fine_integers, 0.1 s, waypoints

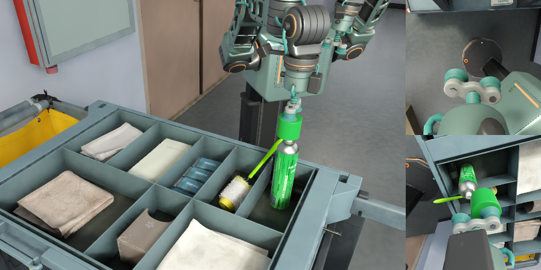R 662 -336 1290, 2 -2 -100, 73 -68 3, 0. L 386 -58 1314, -4 -12 -99, -89 -45 9, 40. Camera 1251 -706 1665, -81 23 -54, 27 96 0
66193,-33616,128963,28533,12497,191,0,38562,-5799,131354,25772,-15713,461,4000

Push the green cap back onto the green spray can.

64453,-31925,128334,28828,12569,-92,0,38614,-5821,131263,25774,-15712,470,4000
